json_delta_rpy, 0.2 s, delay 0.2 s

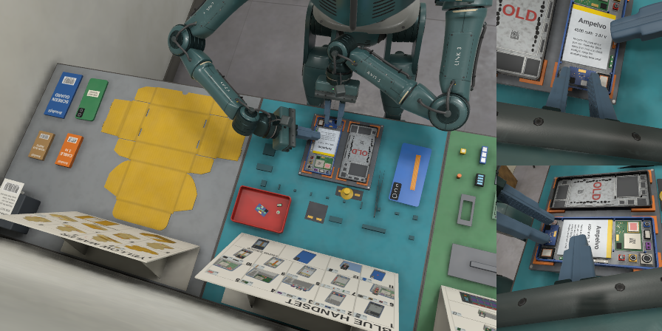R 363 -67 49, -17 80 -57, 98 21 0, 0. L 300 -28 34, 57 -3 -82, -5 -100 0, 24. Base. Camera 830 98 1178, -28 -27 -92, -24 95 -20

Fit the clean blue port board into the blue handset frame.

{"left": {"position": {"x": 0.1, "y": -0.3, "z": -3.5}, "grip": 0.00}}
